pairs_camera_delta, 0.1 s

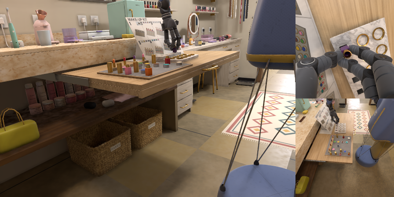R 165 -330 1321, 25 94 22, 51 7 -86, 0, tips 0 -14 175, 15 18 179, -15 -6 170. Base. Camera 987, -7 -95 -31

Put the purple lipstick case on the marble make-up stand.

position x=-1 y=+2 z=+0 rotation rx=-0.3 ry=-0.6 rz=+0.3 thumb thumb_x=+0 thumb_y=+17 thumb_z=-8 index index_x=+0 index_y=-32 index_z=-16 middle middle_x=+0 middle_y=-1 middle_z=-1
